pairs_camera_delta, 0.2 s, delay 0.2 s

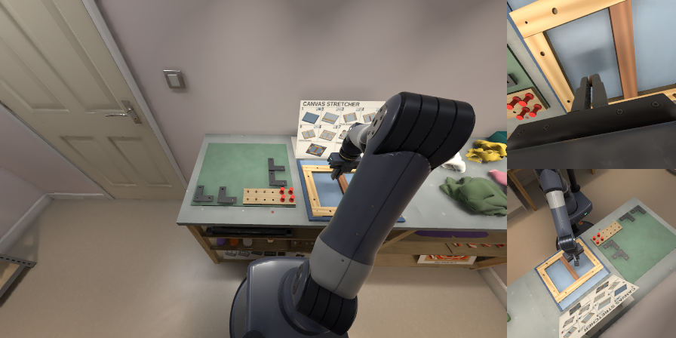R 356 30 736, -1 65 76, 100 2 0, 7. Base. Camera 682, 0 -65 -76

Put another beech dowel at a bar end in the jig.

position x=+100 y=-16 z=+16 rotation rx=+0.1 ry=+0.2 rz=-0.2 grip=-7 | base forward=+0 left=+0 turn_left=+0.0
